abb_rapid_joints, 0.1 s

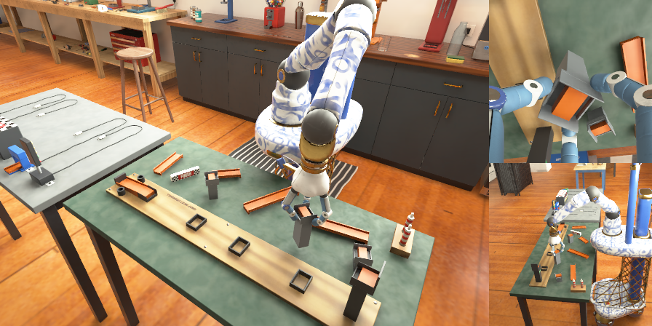R joints -64 44 -42 99 35 52 -134, 459 269 941, 0 -1 -100, -78 63 -1, 46, tips 0 -29 145, 29 15 146, -28 14 146. Torso joints 584. Base. Camera 1011 475 1495, -67 -48 -57, -58 81 0
MoveAbsJ [-64.3,43.6,-42.0,98.9,35.3,51.8,-133.6], vmax, fine, tool0;
g_MoveTo 45.9;
Set_thumb [0.0,-28.8,145.1];
Set_index [28.8,14.8,145.7];
Set_middle [-28.2,14.4,146.0];
Set_torso [584.0];
Set_base [0.0,0.0,0.0];

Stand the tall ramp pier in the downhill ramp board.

MoveAbsJ [-64.2,46.5,-44.8,94.3,38.3,55.6,-126.2], vmax, fine, tool0;
g_MoveTo 30.9;
Set_thumb [0.0,-22.5,143.0];
Set_index [16.2,10.6,141.8];
Set_middle [-15.1,9.0,141.4];
